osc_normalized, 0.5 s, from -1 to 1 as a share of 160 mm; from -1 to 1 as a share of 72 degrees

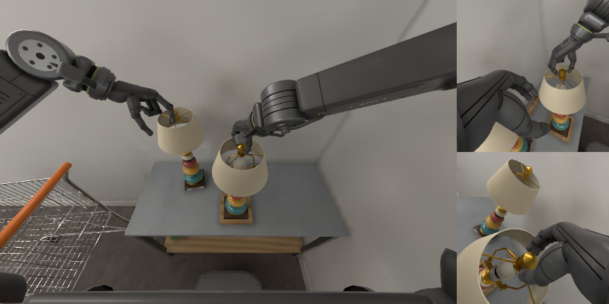R 445 -40 485, -1 -1 -100, 89 45 -2, 31, tips 12 17 105, 20 61 105, 5 61 105, -8 33 54, -18 32 49. L 430 166 575, -32 -36 -88, -75 67 -1, 47, tips 12 -9 105, 20 -69 105, 5 -69 105, -8 -34 55, -18 -32 50. Base. Head 0 48. Camera 133 0 807, 67 0 -74, 0 -100 0

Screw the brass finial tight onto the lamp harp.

[0.003, -0.003, 0.001, 0.003, -0.002, 0.139, 0.22, 0.000, 0.000, 0.000, 0.000, 0.000, 0.000, 0.000, 0.000, 0.000, 0.000, 0.000, 0.000, -0.002, 0.001, 0.008, 0.000, 0.000, 0.000, 0.000, 0.000, 0.000, -0.17, 0.000, 0.000, 0.000, 0.000, 0.000, 0.000, 0.000, 0.000, 0.000, 0.000, 0.000, 0.000, 0.000, 0.000, 0.000, 0.000, 0.000, 0.000, 0.000, 0.000]
